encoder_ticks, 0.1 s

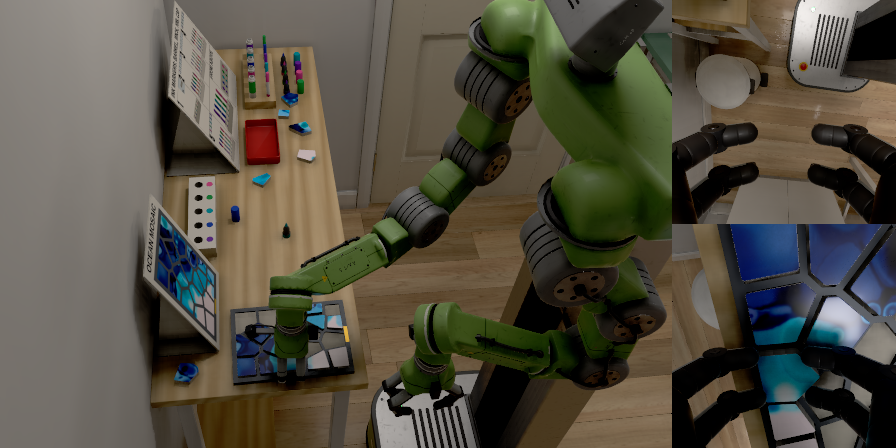R joints -31 1 39 54 142 115 -93, 464 31 17, 0 0 -100, -7 -100 0, 31, tips 19 -26 131, 18 21 131, -18 25 131, -18 -23 131. L joints -2 -47 32 133 110 160 118, 235 193 126, 0 0 -100, -99 -11 0, 40, tips 19 28 131, 18 -28 130, -18 -28 131, -18 28 130. Torso joints 771. Base. Camera 501 768 1302, -10 -65 -75, -99 10 4
1697,2059,2494,2659,3660,3358,987,31,19,-26,131,18,21,131,-18,25,131,-18,-23,131,2027,1510,2408,3556,3297,3863,3393,40,19,28,131,18,-28,130,-18,-28,131,-18,28,130,771,0,0,2048

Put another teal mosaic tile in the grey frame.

1697,2059,2491,2659,3662,3354,989,16,19,-24,130,18,19,130,-18,22,130,-18,-20,130,2027,1510,2409,3555,3297,3864,3393,40,19,28,131,18,-28,130,-18,-28,130,-18,28,130,771,0,0,2048
